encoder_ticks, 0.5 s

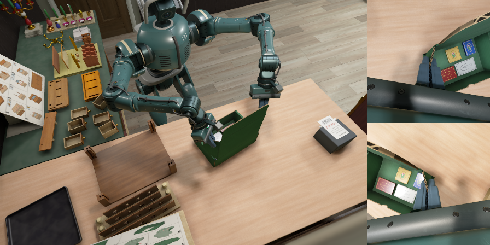R joints 105 32 -94 75 96 -72 11, 622 -144 201, 37 23 -90, 54 -84 0, 2. L joints 109 29 -101 73 101 -67 12, 626 116 205, 38 -25 -89, -54 -84 0, 2. Torso joints 319. Base. Camera 939 -449 968, -50 28 -82, 55 83 -5
3244,2418,982,2897,3146,1227,2168,2,3294,2372,903,2881,3200,1282,2180,2,319,0,0,2048

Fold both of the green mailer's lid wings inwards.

3291,2420,916,3030,3011,1254,2543,0,3348,2362,837,3007,3059,1309,2567,0,319,0,0,2048
